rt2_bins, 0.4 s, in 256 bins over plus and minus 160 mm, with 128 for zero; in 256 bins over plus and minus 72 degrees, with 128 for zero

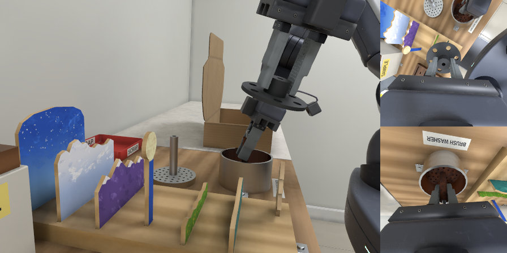R 379 -120 71, 36 10 -93, -25 97 0, 17. L 326 70 231, 28 -13 -95, -88 -43 -20, 30. Base. Camera 338 478 246, 26 -94 -21, -96 -27 4

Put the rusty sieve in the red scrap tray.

0 129 128 147 128 128 128 255 128 128 128 128 128 128 255 128 128 128
